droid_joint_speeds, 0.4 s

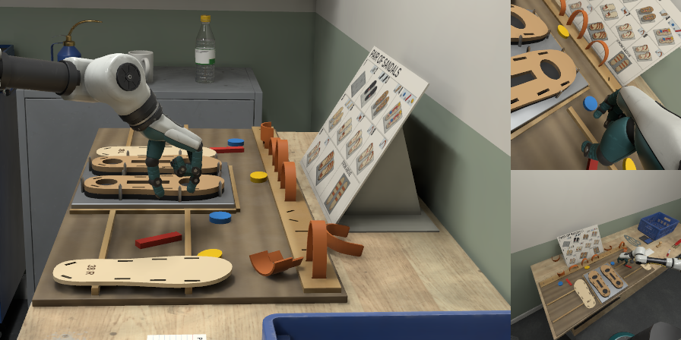R joints -14 74 98 58 -43 21, 429 -550 83, 0 0 -100, 99 -12 0, 25, tips 15 19 124, 15 75 125, 6 43 74, -10 40 66, -22 39 60. Torso joints 444. Base. Camera -239 -1745 525, 55 79 -29, 83 -56 3

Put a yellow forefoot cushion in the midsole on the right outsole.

[0.09, -0.14, -0.13, -0.47, -0.25, 0.72, 0.74, 0.000, 0.000, 0.000, 0.000, 0.000, 0.000, 0.000, 0.000, 0.000, 0.000, 0.000, 0.000, 0.000, 0.000, 0.000, 0.000, 0.000, 0.000, 0.000]
